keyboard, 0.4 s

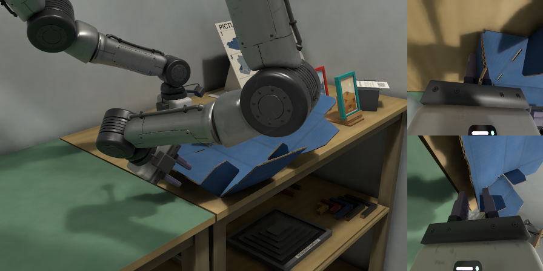R -64 427 871, 58 69 45, 55 -73 41, 30. L -85 454 1170, 0 100 -1, 61 -1 -79, 3. Base. Camera 488, -1 37 93, 100 2 0

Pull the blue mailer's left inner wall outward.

R> d24 f28 w18 x30 L> z3
